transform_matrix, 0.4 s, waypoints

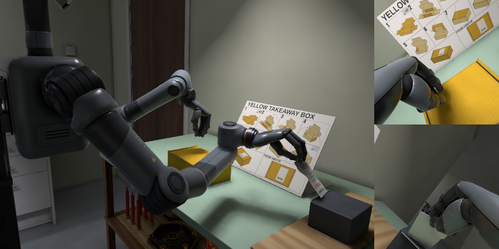R 636 -436 978, 31 -71 -64, 27 -58 77, 0, tips 17 41 123, 24 53 124, 6 54 124, -13 49 121. L 595 -19 962, -18 -8 -98, -98 11 17, 5, tips 17 -36 124, 24 -58 125, 6 -57 124, -14 -58 121. Base. Camera -109 -876 1261, 58 78 -23, 80 -60 2
right matrix: 0.910 0.272 0.313 0.636 0.414 -0.575 -0.705 -0.436 -0.012 0.771 -0.636 0.978; gripper: 0.000; thumb: 0.017 0.041 0.123; index: 0.024 0.053 0.124; middle: 0.006 0.054 0.124; ring: -0.013 0.049 0.121
left matrix: -0.092 -0.980 -0.178 0.595 -0.991 0.108 -0.080 -0.019 0.097 0.169 -0.981 0.962; gripper: 0.005; thumb: 0.017 -0.036 0.124; index: 0.024 -0.058 0.125; middle: 0.006 -0.057 0.124; ring: -0.014 -0.058 0.121
base: 0.000 0.000 0.000

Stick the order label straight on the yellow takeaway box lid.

right matrix: 0.944 0.182 0.277 0.639 0.329 -0.607 -0.723 -0.453 0.037 0.774 -0.633 0.986; thumb: 0.018 0.047 0.120; index: 0.024 0.050 0.123; middle: 0.006 0.051 0.123; ring: -0.013 0.049 0.120
left matrix: -0.092 -0.980 -0.174 0.595 -0.992 0.106 -0.072 -0.019 0.089 0.166 -0.982 0.962; gripper: 0.006; thumb: 0.016 -0.035 0.123; middle: 0.006 -0.058 0.124; ring: -0.014 -0.057 0.121
